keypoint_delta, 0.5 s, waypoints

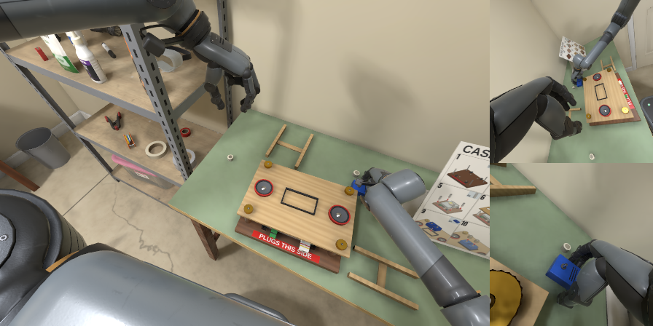R 416 657 375, 1 100 -1, 40 1 92, 64, tips 17 6 124, 27 87 125, 6 87 124, -13 41 67. L -26 296 381, 0 100 0, -100 0 0, 32, tips 17 -22 123, 26 -71 125, 6 -71 125, -13 -40 66. Base. Camera 1493, 0 80 60, 100 0 0

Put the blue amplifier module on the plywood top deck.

R501494501503501507497501493t500505500i500495500m500495500r500500500 L500500500505500500496500500t500501500i500500500m500500500r500500500 B500500500
